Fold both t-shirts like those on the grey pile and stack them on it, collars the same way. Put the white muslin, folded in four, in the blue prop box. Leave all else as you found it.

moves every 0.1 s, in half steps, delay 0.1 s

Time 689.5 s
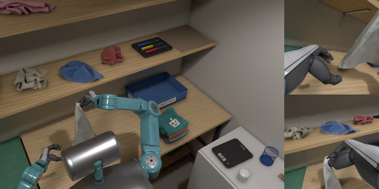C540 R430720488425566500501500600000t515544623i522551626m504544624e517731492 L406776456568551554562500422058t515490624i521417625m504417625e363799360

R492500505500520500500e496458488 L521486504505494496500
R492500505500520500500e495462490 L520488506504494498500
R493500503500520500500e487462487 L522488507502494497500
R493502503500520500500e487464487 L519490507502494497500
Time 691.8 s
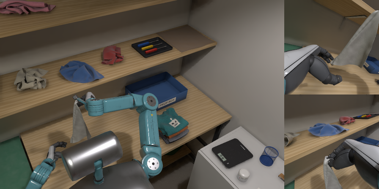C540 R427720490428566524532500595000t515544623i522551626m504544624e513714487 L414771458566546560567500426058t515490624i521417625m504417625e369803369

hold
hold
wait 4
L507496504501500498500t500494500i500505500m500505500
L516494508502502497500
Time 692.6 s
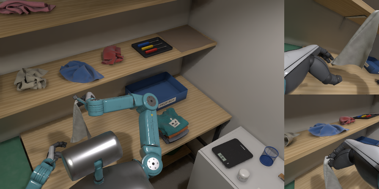C540 R427720490428566524532500595000t515544623i522551626m504544624e513714487 L414771458566546560567500426058t515490624i521417625m504417625e369803369

L522492510505502496500t500499500i500501500m500501500
L524492511506500494500t500493500i500504500m500502500
L527492513504500493500t500499500i500502500
L528492515504502493500t500494500i500505500
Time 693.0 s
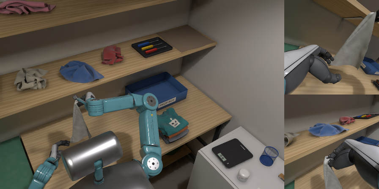C540 R427720490428566524532500595000t515544623i522551626m504544624e513714487 L418770460567542561567500426049t515485624i521421625m504420625e372804372

L529492518506502494500t500501500i500499500
L529492518506500494500i500499500
L531492518506500494500
L531492518506498494500e524504522
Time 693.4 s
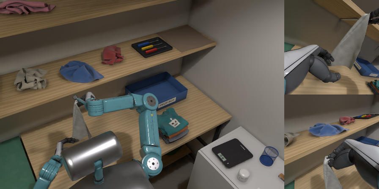C540 R427720490429566524532500595000t515544623i522551626m504544624e513714487 L424768464570536562566500425045t515483624i521423625m504422625e378806377

L530494519503496495500t500501500e525504523
L528494520503494495500e532506525
L528494520505494496500e520500525
L528496520505494496500e506492525
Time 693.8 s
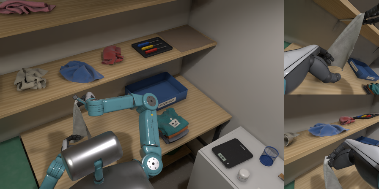C540 R427720490428566524532500595000t515544623i522551626m504544624e513714487 L430766468569532565568500427046t515484624i521423625m504422625e384807382

L525496521502494497500e498486525
L523496519502496497500e498484522
L520496517504496498500e505492518
L516498515504496498500e515500514
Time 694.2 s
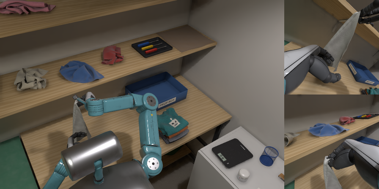C540 R427720490428566524532500595000t515544623i522551626m504544624e513714487 L436765472568528568571500430046t515484624i521423625m504422625e384805387

L509500508
hold
L500500500
hold
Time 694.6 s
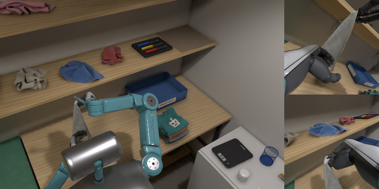C540 R427720490428566524532500595000t515544623i522551626m504544624e513714487 L438765475567526570572500431046t515484624i521423625m504422625e386805389

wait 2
Lt500495500i500505500m500504500
hold
Li500505500m500504500
Lt500496500i500505500m500504500
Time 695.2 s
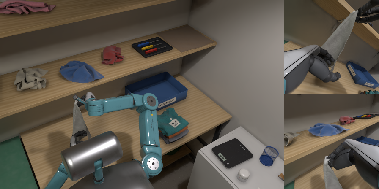C540 R427720490428566524532500595000t515544623i522551626m504544624e513714487 L438765475567526570572500431039t515480624i521427625m504426625e386805389

Li500505500m500504500
Lt500497500i500505500m500504500
Lt500497500i500505500m500504500
Lt500496500i500505500m500504500
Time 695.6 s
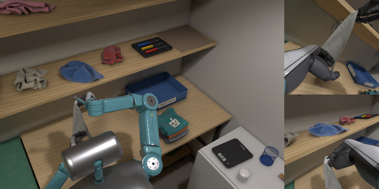C540 R427720490428566524532500595000t515544623i522551626m504544624e513714487 L438765475567526570572500431030t515477624i521433625m504431625e386805389

Li500505500m500504500
Lt500496500i500506500m500504500
Lt500496500i500506500m500504500
Lt500496500i500506500m500504500
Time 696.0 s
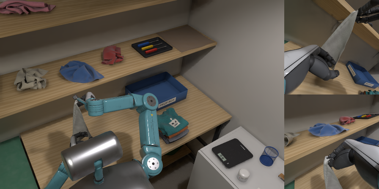C540 R427720490428566524532500595000t515544623i522551626m504544624e513714487 L438765475567526570572500431020t516472624i521440626m504436625e386805389

Lt499496500i500506500m500504500
Lt499496500i500506499m500504500
Lt500496500i500506499m500504500
Lt500496500i500505499m500504500
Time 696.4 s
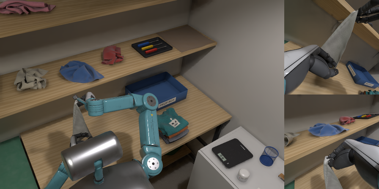C540 R427720490428566524532500595000t515544623i522551626m504544624e513714487 L438765475567526570572500431008t515468624i521447625m504441625e386805389

Lt500496500i500504500m500504500
Lt500495500i500503499m500505500
Lt500495500i500503499m500505500
Lt500494500m500505500
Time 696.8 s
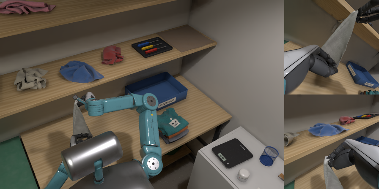C540 R427720490428566524532500595000t515544623i522551626m504544624e513714487 L438765475567526570572500431001t515464625i521451625m504446625e386805389

Lt500493499m500505500
Lt500492499m500505500
Lt501491497m500502499
Lt503478492i498513495m501505497
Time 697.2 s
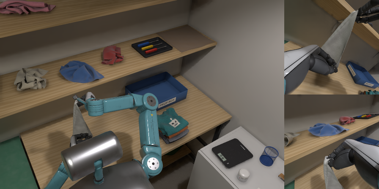C540 R427720490428566524532500595000t515544623i522551626m504544624e513714487 L438765475567526570572500431000t514461625i522449626m504452626e386805389

Lt504466484i497521490m501509494
Lt505464481i497525487m501511493
hold
hold
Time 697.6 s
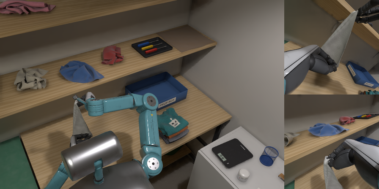C540 R427720490428566524532500595000t515544623i522551626m504544624e513714487 L438765475567526570572500431000t514457624i521450625m504452624e386805389

hold
hold
hold
hold
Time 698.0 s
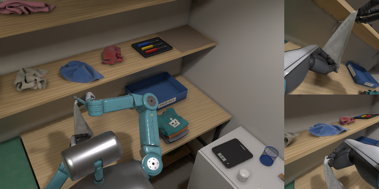C540 R427720490428566524532500595000t515544623i522551626m504544624e513714487 L438765475567526570572500431000t514457624i521450626m506450625e386805389

hold
hold
hold
hold
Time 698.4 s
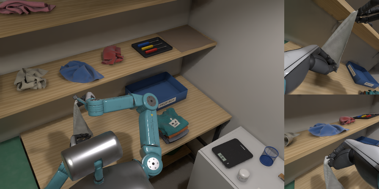C540 R427720490428566524532500595000t515544623i522551626m504544624e513714487 L438765475567526570572500431000t514457624i521450626m506450625e386805389

hold
hold
hold
hold
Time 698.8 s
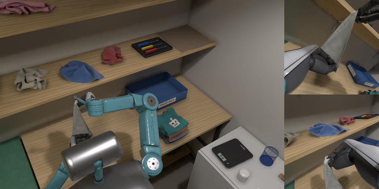C540 R427720490428566524532500595000t515544623i522551626m504544624e513714487 L438765475567526570572500431000t514457624i521450626m506450625e386805389

hold
hold
hold
hold
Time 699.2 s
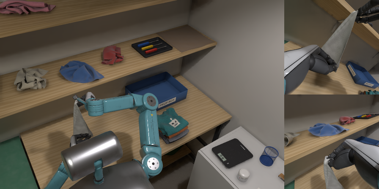C540 R427720490428566524532500595000t515544623i522551626m504544624e513714487 L438765475567526570572500431000t514457624i521450626m506450625e386805389

hold
hold
hold
hold
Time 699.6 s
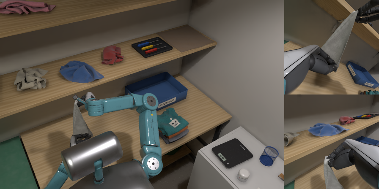C540 R427720490428566524532500595000t515544623i522551626m504544624e513714487 L438765475567526570572500431000t514457624i521450626m506450625e386805389

hold
hold
hold
hold
R506504502499494497500 L486498496496500502500e472484503
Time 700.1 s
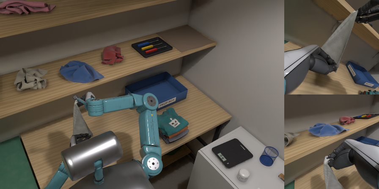C540 R427720490428566524532500595000t515544623i522551626m504544624e513714487 L438765475567526570572500431000t514457624i521450626m506450625e386805389

R512508503500490496500 L473494490493502507500e447466504
R516510505500486496500 L465492487490502508500e445464501
R515510502499484494500 L463492488490502508500m499513493e456470498
R518512502497484493500 L461490487489504510500
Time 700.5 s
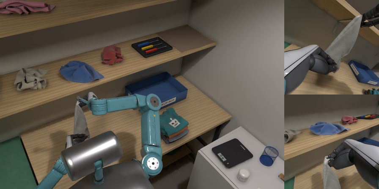C540 R430722491429568518524499597000t515544623i522551626m504544624e517716488 L432764472566533568572500430000t514457624i521450626m506450626e378799390

R518514502497484493500 L459488486488504511500t506467482
R518514502499482494500 L458486488488502511500
R519514500500480493500 L460486489488502511500
R517516499499480490500 L460484491489504514500
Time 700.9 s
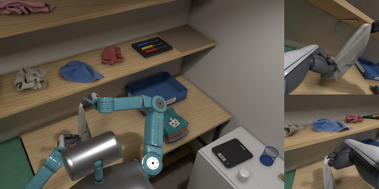C540 R434725491430571509512500599000t515545623i522551626m504544624e524720489 L423762469564543563570500429000t513456624i521450625m504451626e370793389

R515516498499482490500 L460484491488506516500
R517516496500484488500 L462482493488508516500
R518518495500486486500 L463482495485510516500
R516520494500486486500 L464476496485512516500
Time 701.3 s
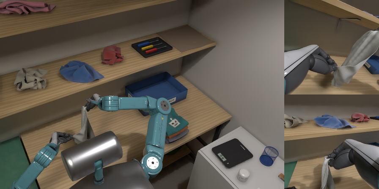C540 R438728490436577500499499600000t515545623i522551626m504545624e530723489 L415759467561556555567501425000t514456624i521450626m504452625e363785389

R515520491501486487500 L465476495485512519500
R515520491502486485500 L467476496485512519500
R514518490501486484500 L466474497485512519500
R510518488500486486500 L464476496485510519500i497525487
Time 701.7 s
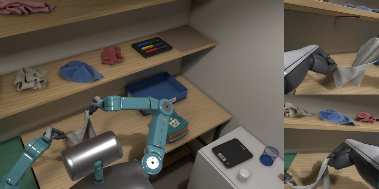C540 R441733488445583495488498599000t515545623i522551626m504545624e533725489 L408754466557570543560501420000t514456624i521449626m504453625e357775390

R509516486501486487500 L465476495487510517500
R507516485504488486500 L465480492490510520500
R501516484508490488500e498492499 L463482488495510523500
R494516480511492490500 L462484485498510522500
